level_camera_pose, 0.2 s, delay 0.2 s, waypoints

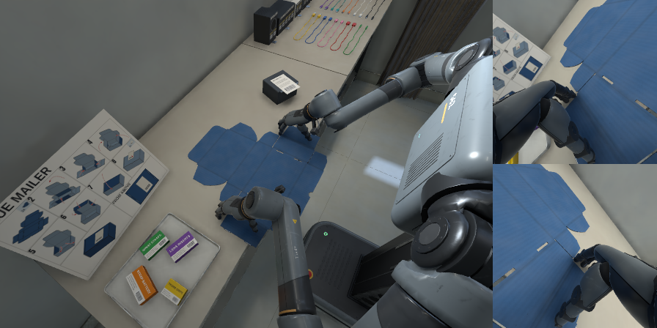R 169 743 625, 17 98 6, -88 13 46, 96, tips 17 -13 122, 29 106 123, 6 107 124, -18 107 121. L -48 742 274, 2 98 -19, 79 -14 -59, 96, tips 17 13 122, 29 -106 123, 6 -108 125, -18 -107 121. Base. Camera 1565, -3 84 55, 100 4 0
R542686406517598506412513546096t500500500i500500500m500500500r500500500 L488685319502598481579486441096t500500500i500500500m500500500r500500500 B500500500

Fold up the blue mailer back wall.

R542686405519598505412515545096m500498501 L489686317503598480579485441096m500502501 B499500500
